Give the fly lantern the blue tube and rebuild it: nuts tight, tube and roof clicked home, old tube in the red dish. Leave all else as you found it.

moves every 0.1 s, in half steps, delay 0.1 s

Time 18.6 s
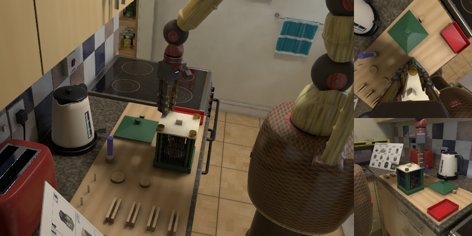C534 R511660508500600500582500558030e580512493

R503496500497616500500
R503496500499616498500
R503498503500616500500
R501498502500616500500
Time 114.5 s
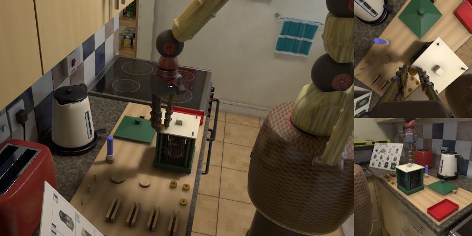C534 R506660481500600500587500550030e577513481

R504496502498616501500
R504498502498616501500
R504498502500616500500
R503496500499616498500
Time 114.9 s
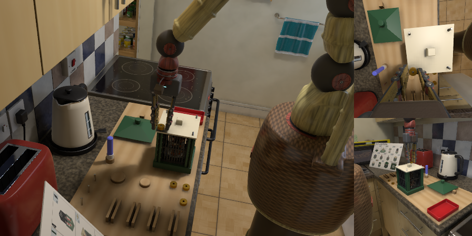C534 R506660481500600500595500469030e578513481

R501496502498616501500
R501496502498616501500
R504496502500608500482
R503496500500570500500
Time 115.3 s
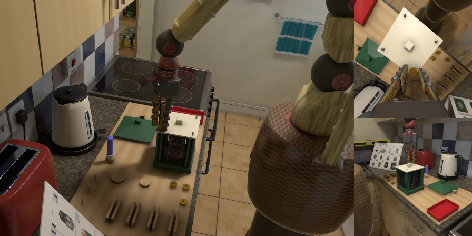C534 R506660481500600500541500409030e578513481

hold
hold
hold
hold
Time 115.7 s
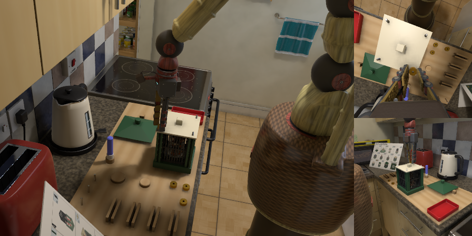C534 R506660481500600500522500402023e577513481

hold
hold
hold
hold
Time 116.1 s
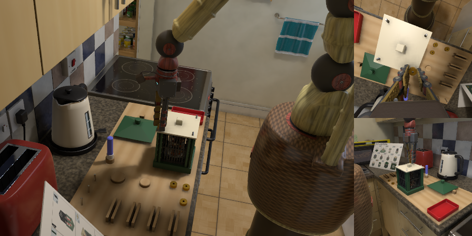C534 R506660481500600500522500402022e577513481

hold
hold
R504496502500456500500
R504496502500408500500
